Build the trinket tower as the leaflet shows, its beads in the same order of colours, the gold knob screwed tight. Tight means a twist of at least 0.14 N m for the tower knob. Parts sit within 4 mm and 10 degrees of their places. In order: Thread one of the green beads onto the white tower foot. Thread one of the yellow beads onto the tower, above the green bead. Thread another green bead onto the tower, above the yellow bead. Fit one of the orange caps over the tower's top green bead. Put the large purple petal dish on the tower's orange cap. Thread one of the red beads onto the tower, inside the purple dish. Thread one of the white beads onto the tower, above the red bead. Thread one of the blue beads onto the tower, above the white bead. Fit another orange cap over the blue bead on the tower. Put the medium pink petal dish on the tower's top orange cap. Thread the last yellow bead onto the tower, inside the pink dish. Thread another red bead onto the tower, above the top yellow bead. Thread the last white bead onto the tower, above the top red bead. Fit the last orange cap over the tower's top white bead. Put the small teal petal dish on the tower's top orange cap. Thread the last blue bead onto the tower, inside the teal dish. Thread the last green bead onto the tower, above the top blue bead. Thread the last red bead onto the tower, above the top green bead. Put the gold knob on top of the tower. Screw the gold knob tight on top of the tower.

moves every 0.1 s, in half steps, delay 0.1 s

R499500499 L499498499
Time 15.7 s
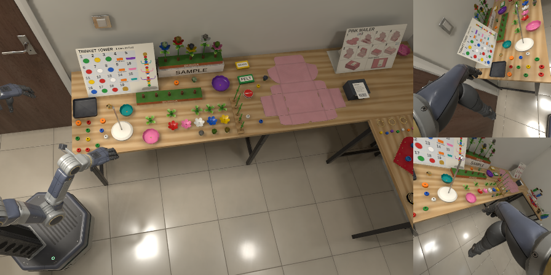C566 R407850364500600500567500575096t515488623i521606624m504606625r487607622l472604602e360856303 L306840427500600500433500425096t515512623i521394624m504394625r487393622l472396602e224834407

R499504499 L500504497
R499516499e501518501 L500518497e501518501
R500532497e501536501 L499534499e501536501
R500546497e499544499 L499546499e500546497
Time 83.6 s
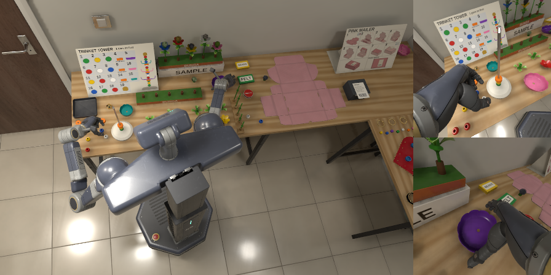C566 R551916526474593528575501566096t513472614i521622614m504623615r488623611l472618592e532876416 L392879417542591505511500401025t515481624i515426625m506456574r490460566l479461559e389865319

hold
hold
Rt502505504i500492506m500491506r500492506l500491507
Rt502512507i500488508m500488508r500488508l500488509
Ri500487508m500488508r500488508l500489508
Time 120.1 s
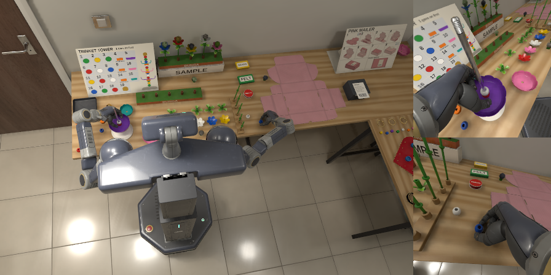C566 R614918464458591502506500600011t516526625i515561626m506543574r490540566l479539560e582866384 L408890435540591487468500405029t516484625i515423625m507457573r490460564l478461558e393869347

R499500499 L499496499
R499478499t500511497m500500497r500500497l501500497 L491478502m500500501
R496448498i501492498m500500497r500500497l501500498e503498486 L480460505500498500500
R492424497t501507499i501494499m500500497l500500498e506498483 L462456505500490500500t499499500
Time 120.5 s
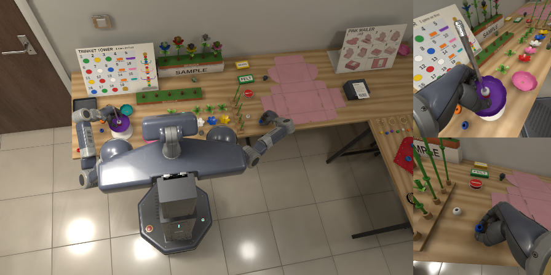C566 R614915464458591502506500600010t515528625i515561625m506544571r490540563l479539556e582866383 L407887436540591487468500405029t516484625i515423625m506457574r490460566l478461559e390867348

R483414496501496499500i501494499m500500497r500501498l500501498 L446464503500482500500
R473406495500492500500 L439488502501474499500
R462402494500492500500 L439514499501468499500
R459402494501492501500i501493498 L439528496500464500500e518510475
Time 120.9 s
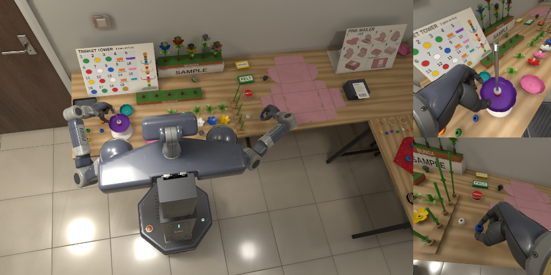C566 R610896463458591501502500600010t515528625i516561626m506544568r490541560l479540554e583866381 L396882437542591493483500401029t515483625i515423625m506457574r490460566l478461559e389866346

R459402494500490503500t501508498i501492498m500500499r500501499 L439528496500464500500
R459400494500490503500i501491497l500500499 L441526497500464500500
R459402494500490500500t502509498m500500498r500501498e527478508 L443526498500464500500
R459402494500490500500l500501499 L441528497500464500500
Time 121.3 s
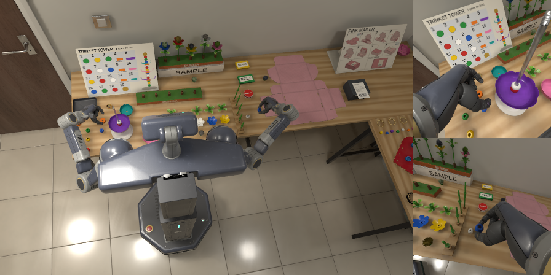C566 R601875462458591499496500600010t515528625i515561626m506544567r490541560l479540554e586863382 L383888437542590504511500401028t515483625i515423625m506457574r490460566l478461559e393868342

R459402494499490501500t502510498m500500498l500501499 L441526497501464501500
R456402494500488503500r500501499 L442526496501464501500
R454404494501488501500e530462521 L442526496500464500500
R442412493500490500500e535458509 L441528497499464501500
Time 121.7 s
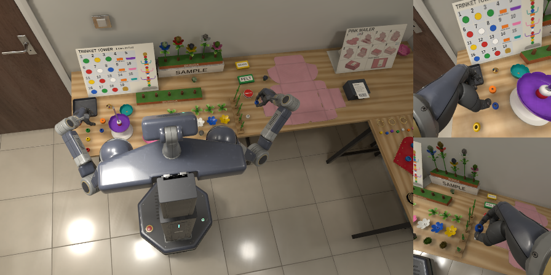C566 R591853461458591495488500599010t516528625i515561626m506544565r490542558l478541553e592856386 L370894437540590516537500407028t515483625i515423625m506457574r490460566l478461559e397871341

R428422490500490500500e535458500 L441528497499464501500
R416440488500488503500e524468500 L443526498500462500500
R407458487500488503500e517476501 L443526498501464501500
R399476487500488500500e510486502 L446524498501468501500
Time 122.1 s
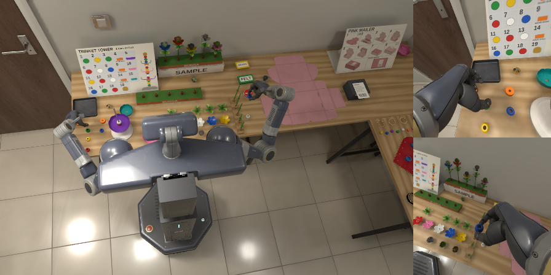C566 R575838459459591491479500598010t516528625i515561626m506544565r490543558l478541553e598849387 L357900438534591526561500421028t515483625i515423625m506457574r490460566l478461559e399872342

R396490487500490500500e498500510 L452522498500470500500
R394500485500490503500e488510519 L460518498500474500500
R394504485500490503500e485514525 L469516499500478500500
R394504485501490501500t501508498i501492498e485510530 L475512499500482503500
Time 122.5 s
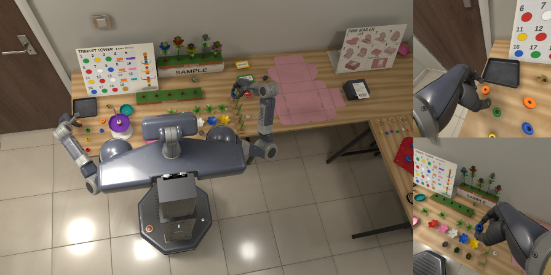C566 R552837456460591488472500596010t516528625i515561626m506544565r490543558l478541553e597849390 L347905438528590532576500435028t515483625i515423625m506457574r490460566l478461559e400873343

R396504487501490501500t501506499i501494499m500500501r500499501e484504536 L479508498500486503500
R396504487500490500500m500500502l501499501e484500542 L485506498500490500500
R394504485500490500500r500499502e481496547 L489504500500494500500
R394504485500492500500i501493498m500500502l500499502e479492554 L493502498500496500500
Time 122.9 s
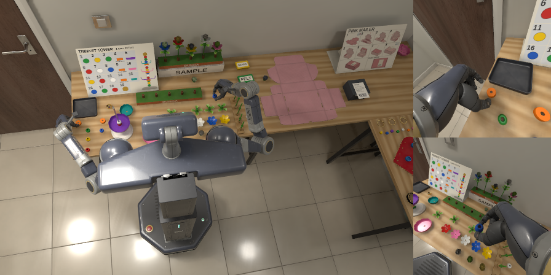C566 R529838453461591485465500594010t516528625i515562626m506544566r490542559l479541553e593849399 L342907438524591535582500443028t515483625i515423625m506457574r490460566l478461559e400873344

R396504487501492501500e475492558 L497502497500496500500
R396504487501490501500e470488562
R397504486501490501500
R397504486500490500500
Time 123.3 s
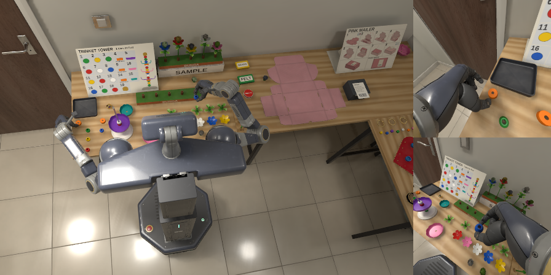C566 R506839451462591482458500591010t516528625i516561626m506544568r490541560l478540555e587846413 L342907438523591535583500445028t515483625i515423625m506457574r490460566l478461559e400873344

R394504485500490500500
R394502485501492501500e432490568
R397504486501492501500e428490561
R397504486500490503500e427482556
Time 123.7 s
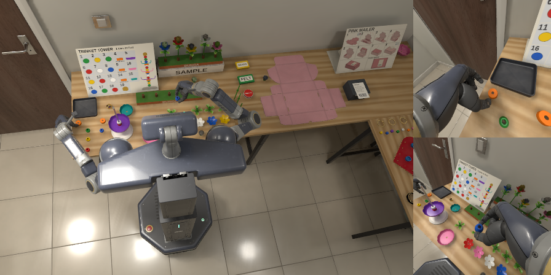C566 R483840448463591480452500588010t516528625i516561626m506544568r490541560l478540555e573843428 L342907438523591535583500445028t515483625i515423625m506457574r490460566l478461559e400873344

R396504487500490500500e427482553
R396504487501490501500e419478547
R396504484501492501500t501507498e419478539
R397504486501492501500t501508498i501492498l501500499e418480532
